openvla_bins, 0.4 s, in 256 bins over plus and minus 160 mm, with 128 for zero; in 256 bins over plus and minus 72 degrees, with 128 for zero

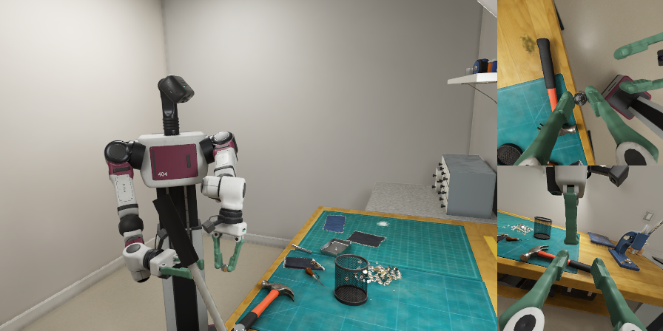R -153 289 966, 91 6 -41, -41 20 -89, 39. L -65 273 949, -11 99 3, -91 -11 40, 21. Camera 600, -4 -98 -21

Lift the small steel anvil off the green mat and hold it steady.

128 128 128 128 128 128 98 108 127 118 125 129 123 1
